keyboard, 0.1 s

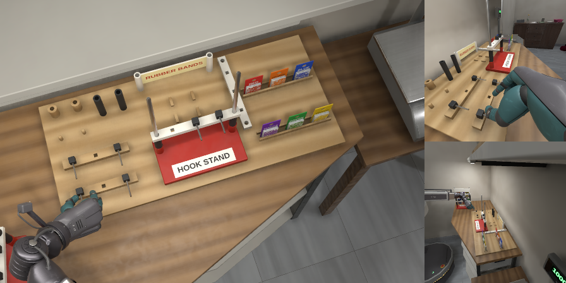R -291 1235 347, -19 77 61, 95 -1 30, 10, tips 15 27 122, 15 68 123, 7 36 86, -9 32 78, -18 32 70. Camera 1324, 1 93 37, 100 -1 0

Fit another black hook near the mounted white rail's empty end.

> a5 f10 w5
